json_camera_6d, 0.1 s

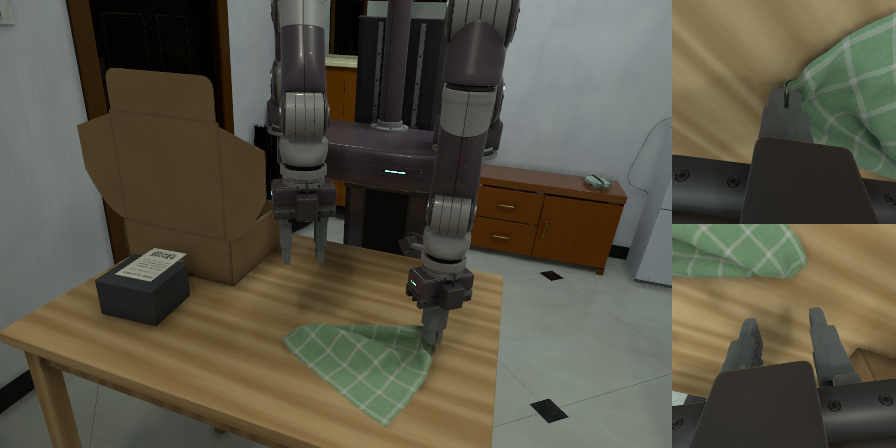R -54 48 739, -4 91 42, -98 5 -19, 43. L 164 187 766, -4 92 40, -95 9 -31, 2. Base. Camera 510, 4 -91 -41
{"right": {"position": [-0.054, 0.048, 0.739], "rotation": [0.196, 0.417, -0.887, -0.980, 0.049, -0.194], "gripper": 0.043}, "left": {"position": [0.164, 0.187, 0.766], "rotation": [0.322, 0.388, -0.864, -0.946, 0.093, -0.311], "gripper": 0.002}, "base": [0.000, 0.000, 0.000]}

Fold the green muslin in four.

{"right": {"position": [-0.055, 0.050, 0.737], "rotation": [0.204, 0.415, -0.887, -0.978, 0.049, -0.201], "gripper": 0.043}, "left": {"position": [0.166, 0.186, 0.770], "rotation": [0.330, 0.391, -0.859, -0.943, 0.096, -0.319], "gripper": 0.004}, "base": [0.000, 0.000, 0.000]}
